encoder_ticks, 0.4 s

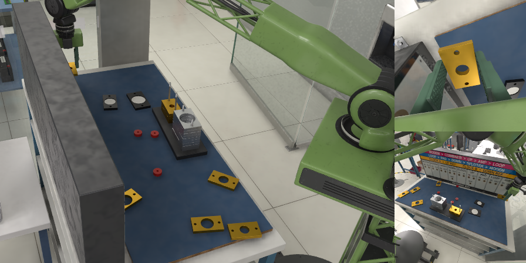R joints 1 70 56 4 58 40, 1111 -8 70, -6 6 -100, -68 -73 0, 47. Torso joints 813. Base. Camera 83 1128 973, 31 -72 -62, -88 -46 9
2061,2841,2680,2090,2712,2499,47,813,0,0,2048

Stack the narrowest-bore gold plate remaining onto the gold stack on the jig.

2066,2737,2872,2095,2626,2487,38,813,0,0,2048
